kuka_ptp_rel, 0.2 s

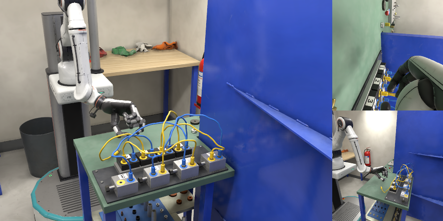R joints 3 33 132 -32 -69 -32, 637 128 99, 84 4 -55, 2 99 11, 12, tips 25 43 155, 25 91 156, 9 61 105, -14 57 94, -31 56 84. Torso joints 590. Base. Camera 1834 -302 787, -82 40 -41, 43 90 2

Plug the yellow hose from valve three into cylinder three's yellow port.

PTP_REL {A1 2.62, A2 -0.46, A3 -1.56, A4 -6.23, A5 0.97, A6 11.73}
GRIP(12.3)
